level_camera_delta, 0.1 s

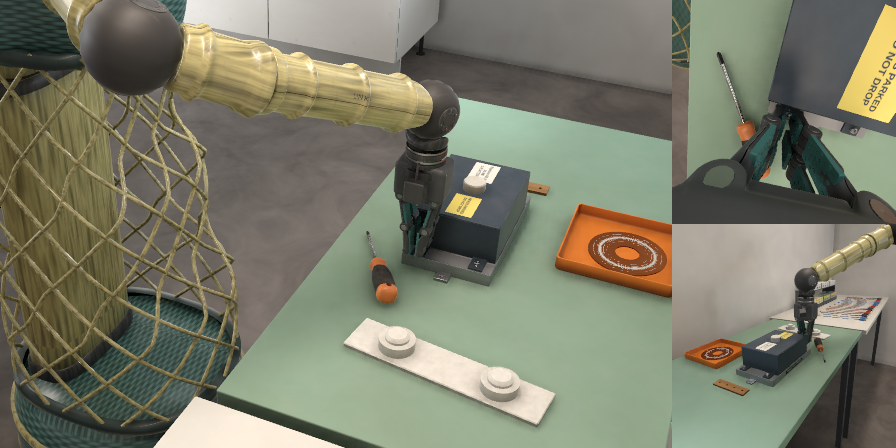R 156 823 1235, 0 100 0, 92 0 -40, 8. Camera 1701, 2 54 84, 100 -3 0

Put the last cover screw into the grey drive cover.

R500502500500500500492
